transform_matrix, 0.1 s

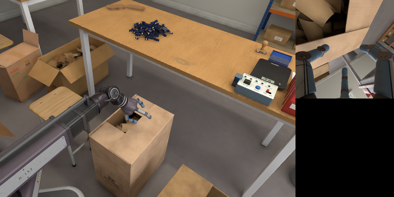R 598 422 550, 66 9 -75, 72 22 66, 87, tips 0 -52 146, 44 26 146, -44 25 147. Camera 431 -339 1392, 18 71 -68, 98 -17 7
matrix: -0.228 0.717 0.658 0.598 0.970 0.223 0.094 0.422 -0.080 0.660 -0.747 0.550; gripper: 0.087; thumb: 0.000 -0.052 0.146; index: 0.044 0.026 0.146; middle: -0.044 0.025 0.147

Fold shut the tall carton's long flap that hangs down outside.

matrix: -0.159 0.729 0.666 0.582 0.953 0.289 -0.089 0.454 -0.257 0.621 -0.741 0.552; index: 0.045 0.026 0.146
